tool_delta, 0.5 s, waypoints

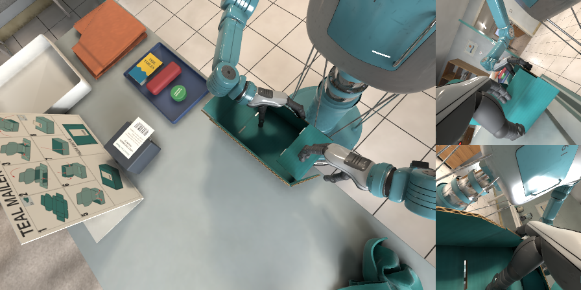R 92 632 269, 27 88 -39, 96 -29 2, 96, tips 15 -13 123, 21 106 124, 5 107 125. L 163 574 113, -36 93 -1, 66 24 -71, 59, tips 15 -9 124, 20 -82 125, 4 -84 126. Base. Camera 1463, -15 94 30, 99 15 0

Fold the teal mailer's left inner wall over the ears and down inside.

R507497509495502505492t524507500i500500501m496498500 L502501507498500501501t500496500i501490500m500503500 B500500500
